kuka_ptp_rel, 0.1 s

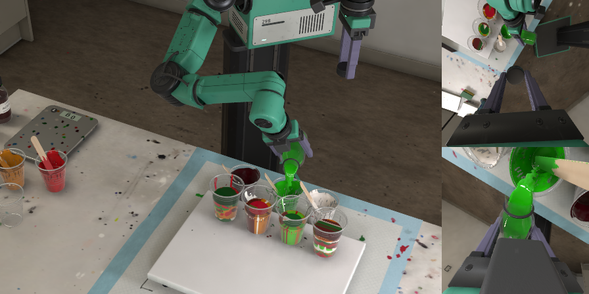R joints 37 41 -34 110 87 -101 76, 415 -105 115, -22 48 -85, -45 -82 -34, 56. L joints 134 -7 -110 49 139 -101 135, 479 -40 396, 0 0 -100, -99 16 0, 39. Torso joints 704. Camera 1638 -747 1264, -72 26 -64, 33 94 2

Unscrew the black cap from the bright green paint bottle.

R: PTP_REL {A1 0.03, A2 -0.06, A3 0.18, A4 -0.24, A5 0.38, A6 -0.12, A7 -0.06}
R: GRIP(45.9)
L: PTP_REL {A1 0.05, A2 0.05, A3 0.00, A4 0.11, A5 0.03, A6 0.03, A7 0.04}
L: GRIP(29.5)
